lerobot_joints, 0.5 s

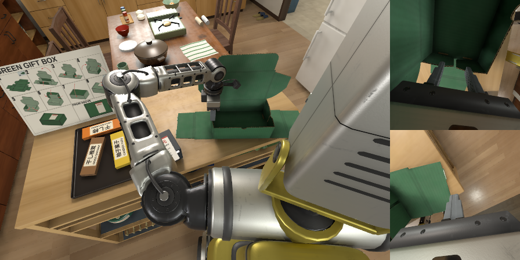R joints 84 54 -89 96 86 -86 40, 465 -275 52, 0 0 -100, 3 -100 0, 0. L joints 101 35 -107 98 98 -78 -28, 457 140 84, 1 0 -100, -100 -2 -1, 49. Torso joints 399. Base. Camera -43 149 662, 58 8 -81, 7 -100 -5
{"right_j1.pos": 83.8, "right_j2.pos": 54.2, "right_j3.pos": -89.4, "right_j4.pos": 96.3, "right_j5.pos": 85.7, "right_j6.pos": -86.0, "right_j7.pos": 40.2, "right_grip.pos": 0, "left_j1.pos": 101.4, "left_j2.pos": 35.1, "left_j3.pos": -107.0, "left_j4.pos": 98.0, "left_j5.pos": 97.7, "left_j6.pos": -78.3, "left_j7.pos": -28.1, "left_grip.pos": 45, "t1.pos": 398.6, "forward.pos": 0.0, "left.pos": 0.0, "turn_left.pos": 0.0}

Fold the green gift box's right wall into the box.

{"right_j1.pos": 79.2, "right_j2.pos": 53.2, "right_j3.pos": -90.7, "right_j4.pos": 94.1, "right_j5.pos": 82.8, "right_j6.pos": -81.4, "right_j7.pos": 40.5, "right_grip.pos": 0, "left_j1.pos": 100.7, "left_j2.pos": 34.9, "left_j3.pos": -107.5, "left_j4.pos": 97.6, "left_j5.pos": 97.4, "left_j6.pos": -77.8, "left_j7.pos": -28.3, "left_grip.pos": 45, "t1.pos": 398.0, "forward.pos": 0.0, "left.pos": 0.0, "turn_left.pos": 0.0}
